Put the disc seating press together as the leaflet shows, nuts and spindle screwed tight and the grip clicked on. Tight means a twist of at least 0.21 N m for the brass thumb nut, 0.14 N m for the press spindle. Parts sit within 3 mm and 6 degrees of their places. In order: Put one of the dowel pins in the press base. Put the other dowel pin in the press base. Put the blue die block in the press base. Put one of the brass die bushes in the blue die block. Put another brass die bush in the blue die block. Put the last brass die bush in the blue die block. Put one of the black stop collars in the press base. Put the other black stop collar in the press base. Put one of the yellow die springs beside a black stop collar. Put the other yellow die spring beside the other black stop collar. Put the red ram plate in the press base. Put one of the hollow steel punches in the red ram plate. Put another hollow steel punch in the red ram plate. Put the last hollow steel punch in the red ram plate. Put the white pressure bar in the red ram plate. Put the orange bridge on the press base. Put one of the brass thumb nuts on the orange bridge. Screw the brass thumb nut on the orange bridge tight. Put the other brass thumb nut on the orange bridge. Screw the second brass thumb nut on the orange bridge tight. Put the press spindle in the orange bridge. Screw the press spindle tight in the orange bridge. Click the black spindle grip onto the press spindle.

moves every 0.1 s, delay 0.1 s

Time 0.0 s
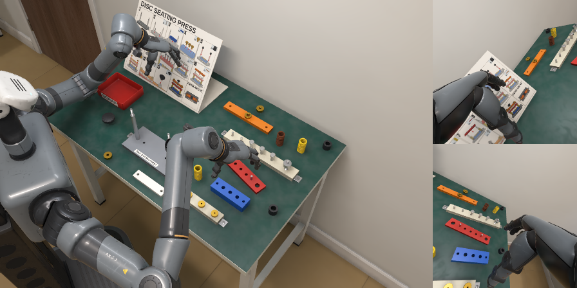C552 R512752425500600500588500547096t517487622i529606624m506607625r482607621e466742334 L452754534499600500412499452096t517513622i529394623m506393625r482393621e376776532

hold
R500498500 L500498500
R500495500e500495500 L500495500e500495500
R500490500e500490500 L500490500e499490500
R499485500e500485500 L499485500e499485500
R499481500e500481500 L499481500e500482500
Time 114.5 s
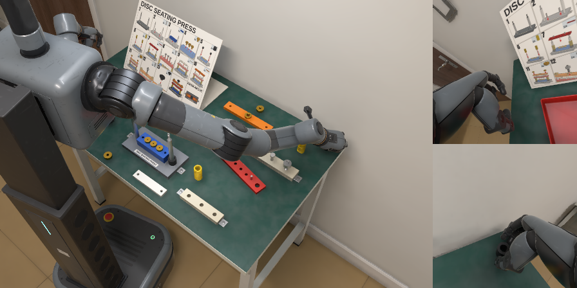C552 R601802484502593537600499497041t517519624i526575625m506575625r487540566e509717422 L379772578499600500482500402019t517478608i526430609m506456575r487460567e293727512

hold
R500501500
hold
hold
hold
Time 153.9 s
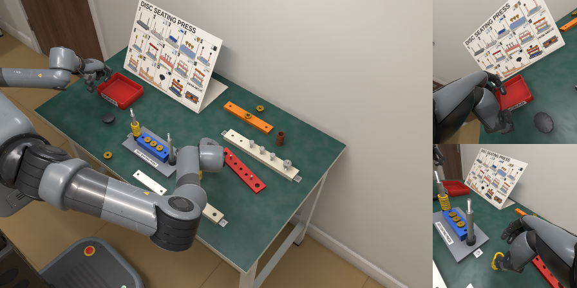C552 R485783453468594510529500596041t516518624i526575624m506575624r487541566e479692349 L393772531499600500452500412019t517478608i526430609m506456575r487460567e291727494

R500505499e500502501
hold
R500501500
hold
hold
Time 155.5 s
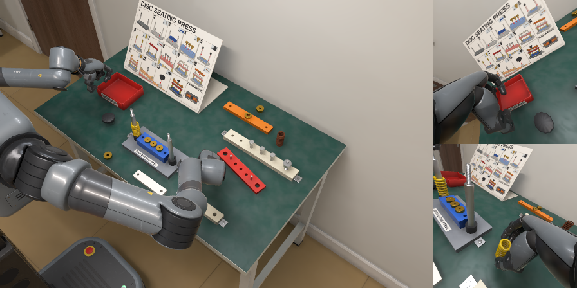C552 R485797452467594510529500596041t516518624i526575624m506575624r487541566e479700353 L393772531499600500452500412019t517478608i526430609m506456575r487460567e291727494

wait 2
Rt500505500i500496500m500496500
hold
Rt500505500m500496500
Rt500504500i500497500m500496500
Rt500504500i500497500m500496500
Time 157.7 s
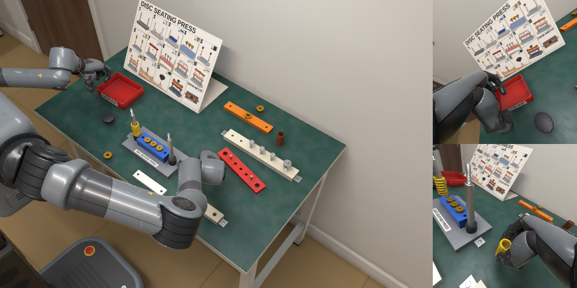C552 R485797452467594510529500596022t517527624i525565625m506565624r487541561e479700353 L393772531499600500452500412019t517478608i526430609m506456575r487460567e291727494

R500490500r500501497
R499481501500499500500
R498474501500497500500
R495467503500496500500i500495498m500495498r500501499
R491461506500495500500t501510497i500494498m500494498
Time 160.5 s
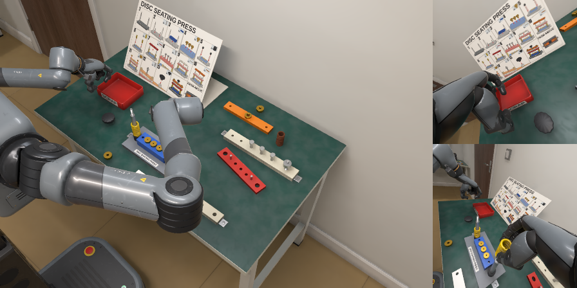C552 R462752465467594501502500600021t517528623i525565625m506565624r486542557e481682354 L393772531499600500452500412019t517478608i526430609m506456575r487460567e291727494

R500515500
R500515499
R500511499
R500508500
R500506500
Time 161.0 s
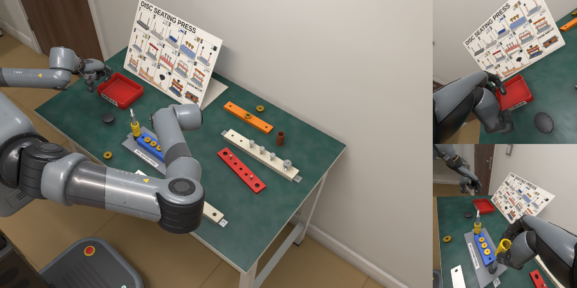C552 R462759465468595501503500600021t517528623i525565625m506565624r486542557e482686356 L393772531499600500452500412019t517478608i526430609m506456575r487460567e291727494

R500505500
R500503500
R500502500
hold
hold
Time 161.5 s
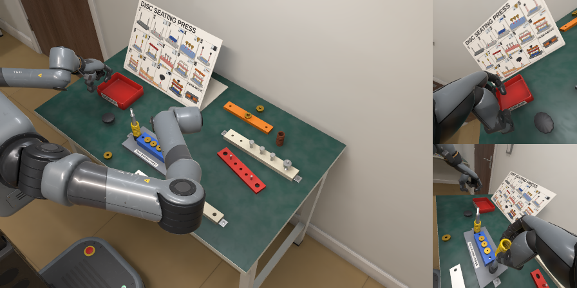C552 R462761465468595501503500600021t517528623i525565625m506565624r486542557e482687356 L393772531499600500452500412019t517478608i526430609m506456575r487460567e291727494

hold
R500510500
R500522500499500499500
R500529500
R500531500500500500500e500514506
R500532499e500514507
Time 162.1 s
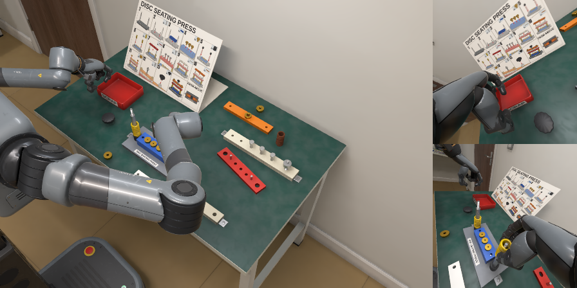C552 R462769465468595500503501600021t517528623i525565625m506565624r486542557e482691358 L393772531499600500452500412019t517478608i526430609m506456575r487460567e291727494

R500529500e499516506
R500525500t500512497e499514506
R500521500
R500514500
R500508500
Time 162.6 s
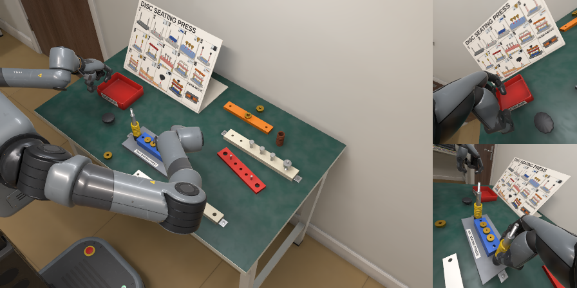C552 R462785465468595500502501600021t516527623i525564625m506565624r486542557e481699362 L393772531499600500452500412019t517478608i526430609m506456575r487460567e291727494

R500504500
hold
hold
R500502500501500499500
R499502499503500499500
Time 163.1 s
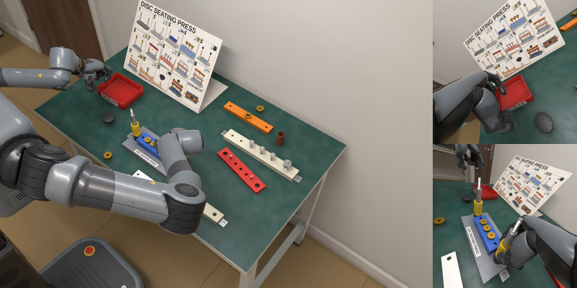C552 R462787465468595500502501600021t516527623i525564625m506565624r486542557e481700362 L393772531499600500452500412019t517478608i526430609m506456575r487460567e291727494

R499502499
R500503499
hold
R500503500
hold
hold
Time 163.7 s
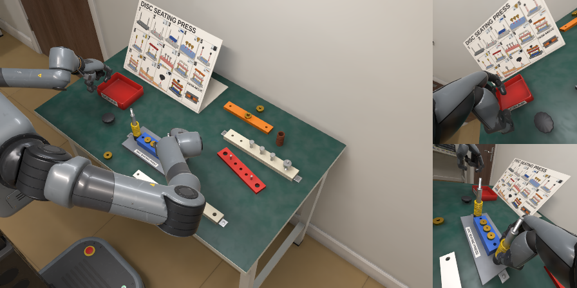C552 R462787465469595503502498600021t516527623i525564625m506565624r486542557e481700361 L393772530499600500452500412019t517478608i526430609m506456575r487460567e291727494

Rt501510498i500496499m500495498
Rt500503499i500499499m500498499
Rt500499500i500501500m500501500
R500503499t500499500i500501500m500501500
Rt500499500i500502500m500502500
Rt500498500i500503500m500502500
Rt500494500i501507500m500506500r500499502
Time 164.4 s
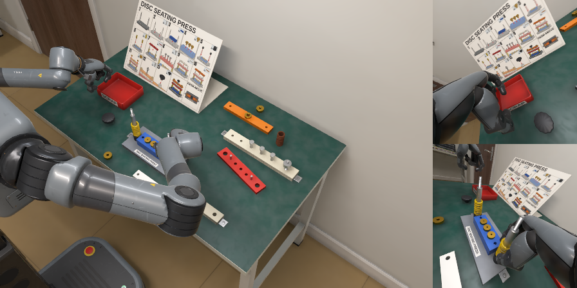C552 R462788465469595503502498600026t516525624i525567625m506567624r486542557e481701361 L393772531499600500452500412019t517478608i526430609m506456575r487460567e291727494

Rt500493500i501508500m500508500r500499505
Rm500506501r500499505
Rt501498500r500499506
Rr500499505
hold
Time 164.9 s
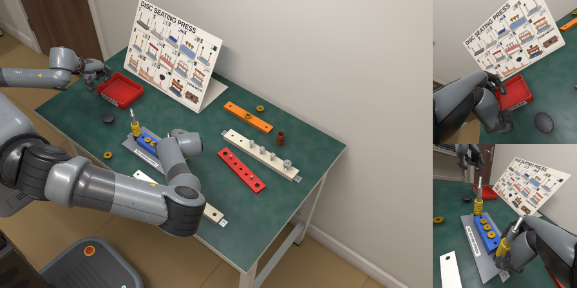C552 R462788465469595503502498600040t517519624i526575625m506575625r487540564e481701361 L393772531499600500452500412019t517478608i526430609m506456575r487460567e291727494

Rr500500502
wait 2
R500492500t500495500i501506500m500505500
R500484500t500491500i501509500m500509500
R501475500
R504470500
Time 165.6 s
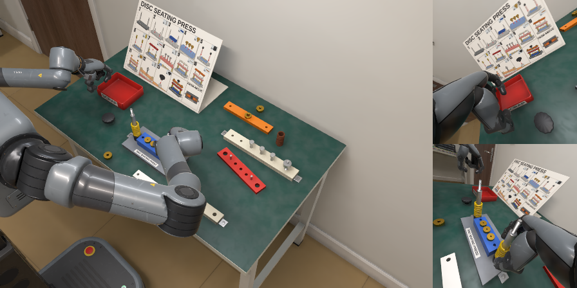C552 R462783465469595503503498600053t517513624i527582625m506581625r487540566e481697359 L393772531499600500452500412019t517478608i526430609m506456575r487460567e291727494

R520473500
R535481501500501500500
R540492500500507498500
R537501499499512496500
R532505497498515494500
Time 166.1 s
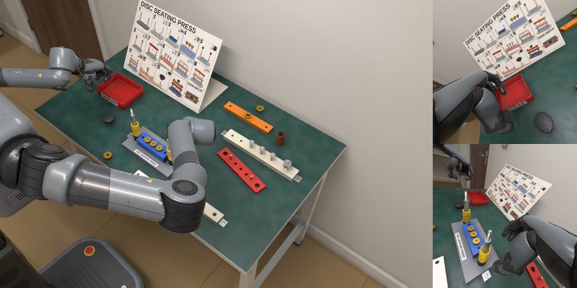C552 R477773466471596505509498600058t517510624i527584625m506584625r487540566e482691358 L393772531499600500452500412019t517478608i526430609m506456575r487460567e291727494

R527506497498516494500
R524507497498517494500
R523508498498517494500
R522509498498517494500
R522509498497517494500
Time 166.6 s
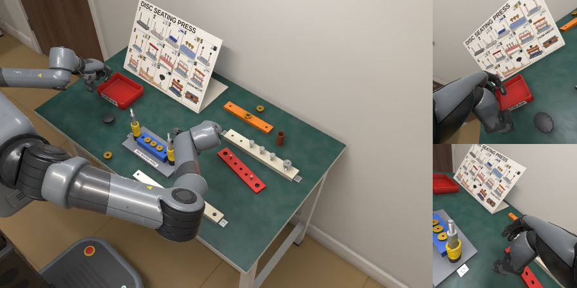C552 R491777464484598508539499592058t517510624i527584625m506584625r487540566e480698355 L393772531499600500452500412019t517478608i526430609m506456575r487460567e291727494

R521508497497517494500
R522509497497517494500e498513505
R522511497496516495500e499511508
R524511497496516495500
R526513496496516496500
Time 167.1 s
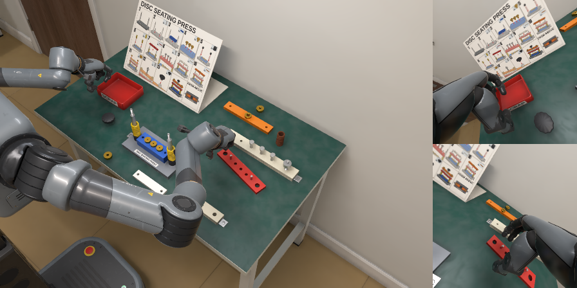C552 R504782463496600505566499575058t517510624i527584625m506584625r487540566e479705358 L393772531499600500452500412019t517478608i526430609m506456575r487460567e291727494

R527514496496515496500
R528517494497510497500
R528519494
R522520494
R515518496
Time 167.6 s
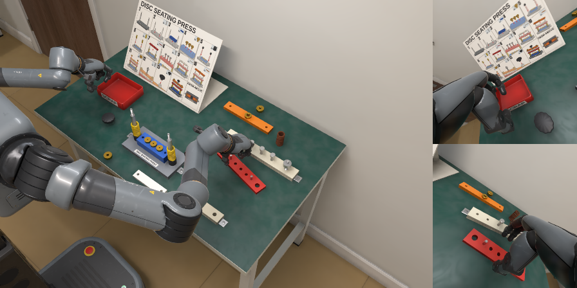C552 R519791460501600500578499562058t517510624i527584625m506584625r487540566e478711363 L393772531499600500452500412019t517478608i526430609m506456575r487460567e291727494

R507514498500500500500
R502509500
R500505500
R500503500
hold
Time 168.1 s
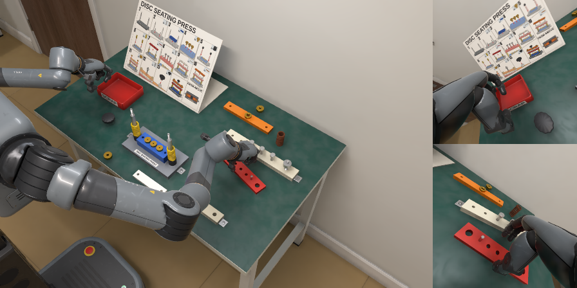C552 R522797460501600500578500562058t517510624i527584625m506584625r487540566e477714365 L393772531499600500452500412019t517478608i526430609m506456575r487460567e291727494

hold
hold
R500506500
R500512499
R499515500
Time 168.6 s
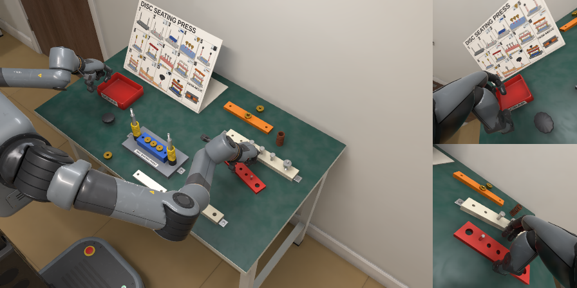C552 R522799459501600500578500562058t517510624i527584625m506584625r487540566e477714365 L393772531499600500452500412019t517478608i526430609m506456575r487460567e291727494

R500514500
R500509500
R500504500
R500501500
R500501500
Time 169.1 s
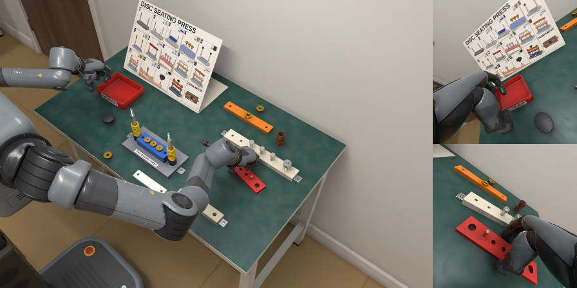C552 R522804459501600500578500562058t517510624i527584625m506584625r487540566e475718367 L393772531499600500452500412019t517478608i526430609m506456575r487460567e291727494

R500501500
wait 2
Rt500506500i500495500m500495500
hold
Rt500506500i500495500m500495500
Rt500504500i500495500m500495500
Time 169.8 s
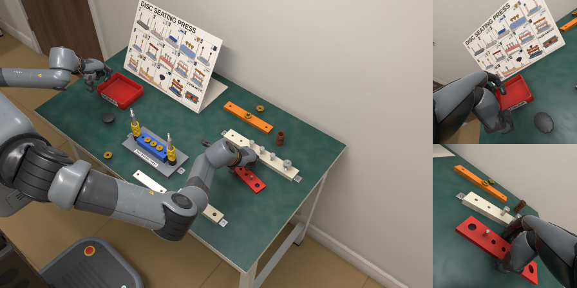C552 R522804460501600500578499562049t517514624i527579625m506580625r487540566e475718367 L393772531499600500452500412019t517478608i526430609m506456575r487460567e291727494

Rt500499500i500495500m500495500
Ri500495500m500495500
Ri500495500m500495500
Ri500495500m500495500
Ri500501500m500495500
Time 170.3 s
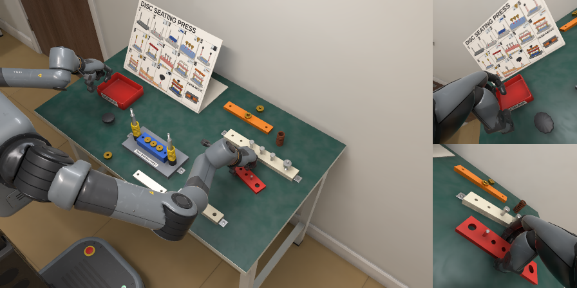C552 R522804460501600500578499562043t517514624i526573625m506573625r487540566e475718367 L393772531499600500452500412019t517478608i526430609m506456575r487460567e291727494

Rt500506499i500497499m500498499
Rt501518497i499492498m500493497r500500498
Rt502528494i499487497m500488495r500500497
Rt502528494i499486497m500486496r500500497
Rt502529493i499484496m500485495r500500497
Rr500500497
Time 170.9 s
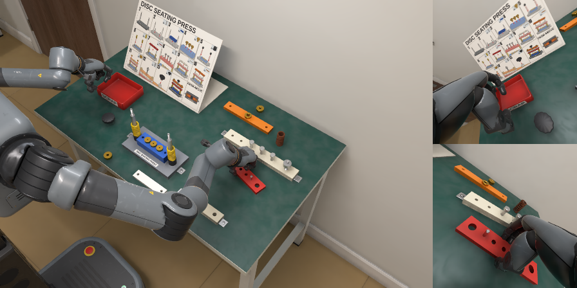C552 R522804459501600500578500562039t517517623i526572624m506572624r487540563e475718367 L393772531499600500452500412019t517478608i526430609m506456575r487460567e291727494

Rr500500497
Rt503529493i499485497r500500497
R500496500
R500489500r500501498e504492497
R497479501e506487494
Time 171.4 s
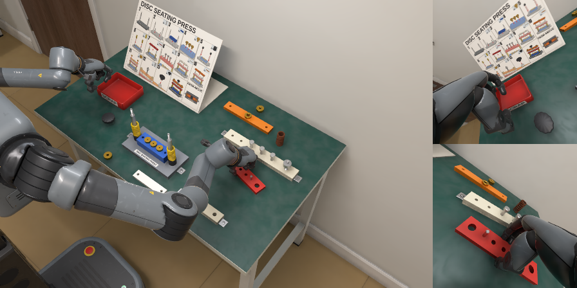C552 R522803459501600500578500562038t517517623i526571625m506571624r487541559e476717366 L393773531499600500452500412019t517478608i526430609m506456575r487460567e291727494

R491471503500499500500e506484491
R483466504500498500500i499485496r500501498e506483490
R474463507500497500500e505483490
R466464509500497500500e504485492
R462466511500497500500
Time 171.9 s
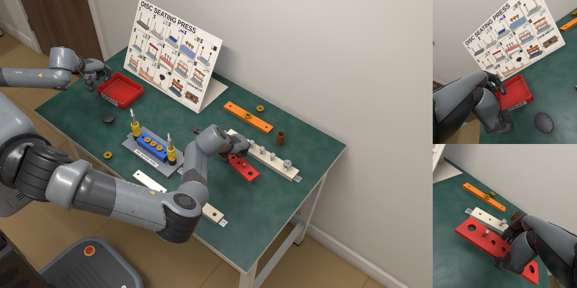C552 R511785462501600500576499565038t516517623i526571625m506571624r486542556e478708361 L393772531499600500452500412019t517478608i526430609m506456575r487460567e291727494

R460468512500496500500
R459469512499496500500
R458469512499496501500
R458470512500496501500
R458471512500496500500e504494508
